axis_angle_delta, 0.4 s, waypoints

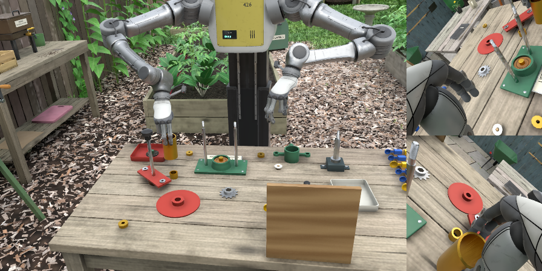R 615 -199 128, 0 0 -100, 97 26 0, 48, tips 13 17 134, 26 81 135, 7 81 135, -11 45 61. L 516 207 201, 1 1 -100, -89 45 0, 69, tips 12 -8 134, 26 -93 135, 7 -94 136, -11 -44 72. Base. Camera 1781 307 754, -86 -27 -44, -26 96 -7

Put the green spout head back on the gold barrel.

right position: 0.0 0.0 0.1; gripper: 3.3; thumb: 0.1 2.2 -0.4; index: -0.1 -1.1 -0.2; middle: 0.0 -1.1 -0.3; ring: 0.0 0.1 -0.1
left position: -2.2 5.5 -7.6; rotation: -0.07 0.04 -1.00 9.7; gripper: 7.0; thumb: 0.0 0.0 0.0; index: 0.0 0.0 0.0; middle: 0.0 0.0 0.0; ring: 0.0 0.0 0.0
base: 0.0 0.0 0.0
